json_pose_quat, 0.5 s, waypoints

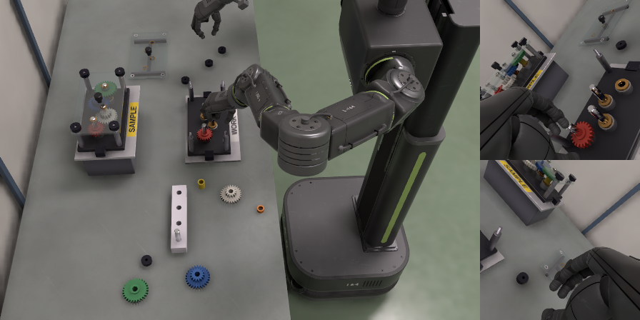R 481 -223 153, 0 1 -100, 98 18 0, 20, tips 13 23 105, 20 55 105, 6 56 105, -8 34 55, -18 33 50. L 458 80 124, 5 0 -100, -92 38 -5, 29, tips 13 -19 104, 20 -60 106, 5 -61 106, -8 -34 53, -18 -33 47. Base. Camera 457 999 1173, -3 -60 -80, -100 5 0
{"right": {"position": [0.481, -0.223, 0.153], "rotation": [0.001, -0.642, -0.767, -0.003], "gripper": 0.020, "thumb": [0.013, 0.023, 0.105], "index": [0.020, 0.055, 0.105], "middle": [0.006, 0.056, 0.105], "ring": [-0.008, 0.034, 0.055], "little": [-0.018, 0.033, 0.050]}, "left": {"position": [0.458, 0.080, 0.124], "rotation": [0.020, -0.555, 0.832, -0.014], "gripper": 0.029, "thumb": [0.013, -0.019, 0.104], "index": [0.020, -0.060, 0.106], "middle": [0.005, -0.061, 0.106], "ring": [-0.008, -0.034, 0.053], "little": [-0.018, -0.033, 0.047]}, "base": [0.000, 0.000, 0.000]}

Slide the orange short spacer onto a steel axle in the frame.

{"right": {"rotation": [0.001, -0.642, -0.767, -0.002], "index": [0.020, 0.055, 0.106]}, "left": {"position": [0.372, 0.269, 0.097], "rotation": [0.001, -0.392, 0.920, -0.004], "thumb": [0.012, -0.018, 0.104], "index": [0.020, -0.060, 0.105], "ring": [-0.008, -0.034, 0.055], "little": [-0.018, -0.033, 0.049]}}
